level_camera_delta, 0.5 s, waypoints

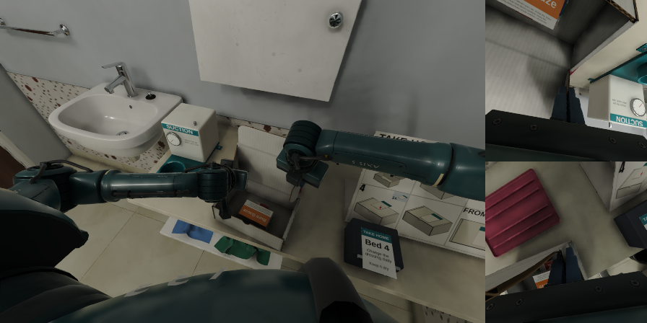R 160 453 363, 22 94 27, 79 -1 -61, 3. L -27 477 415, 17 67 73, -98 1 22, 2. Base. Head 19 46. Camera 633, 0 72 70, 100 0 0

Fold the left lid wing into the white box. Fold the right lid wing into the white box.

R492503488513501494497 L497508491514506492498 B500500500
